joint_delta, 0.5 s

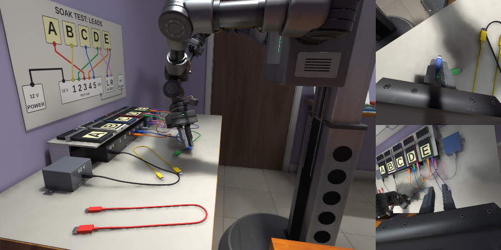R joints 115 51 -98 129 -68 0 -6, 504 -235 304, 39 28 -88, 0 -95 -31, 17. L joints 94 -2 -133 89 -70 24 127, 424 164 33, -34 37 -87, 75 66 -1, 12. Torso joints 733. Base. Camera 314 873 321, 15 -95 -29, -99 -16 2

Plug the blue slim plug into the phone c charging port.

R502500501499499503501500 L610455497616493461352497 T498 B500500500
